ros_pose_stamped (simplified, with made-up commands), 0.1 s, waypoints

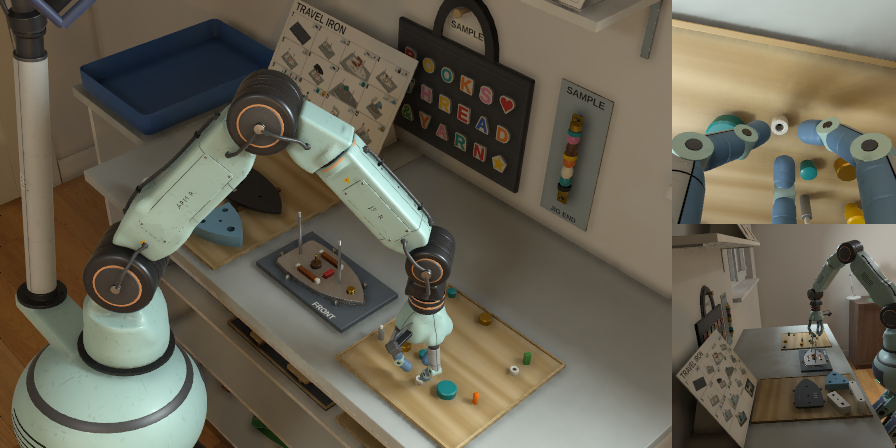R 308 -357 46, 0 1 -100, 34 94 0, 25, tips 0 -21 147, 18 10 147, -18 11 147. Base. Camera -560 -1107 1261, 52 58 -62, 75 -66 0
pose: {position: {x: 0.3077, y: -0.3575, z: 0.0457}, orientation: {x: -0.174, y: -0.985, z: -0.002, w: 0.003}}
gripper: {position: 0.0253}
thumb: {thumb_x: 0.0000, thumb_y: -0.0207, thumb_z: 0.1467}
index: {index_x: 0.0180, index_y: 0.0102, index_z: 0.1470}
middle: {middle_x: -0.0176, middle_y: 0.0105, middle_z: 0.1466}
base: {forward: 0.0000, left: 0.0000, turn_left: 0.000}

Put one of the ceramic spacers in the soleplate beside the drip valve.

pose: {position: {x: 0.3069, y: -0.3608, z: 0.0439}, orientation: {x: -0.174, y: -0.985, z: 0.001, w: 0.003}}
gripper: {position: 0.0250}
thumb: {thumb_x: 0.0000, thumb_y: -0.0207, thumb_z: 0.1470}
index: {index_x: 0.0181, index_y: 0.0104, index_z: 0.1470}
middle: {middle_x: -0.0177, middle_y: 0.0107, middle_z: 0.1466}
base: {forward: -0.0002, left: 0.0000, turn_left: 0.000}
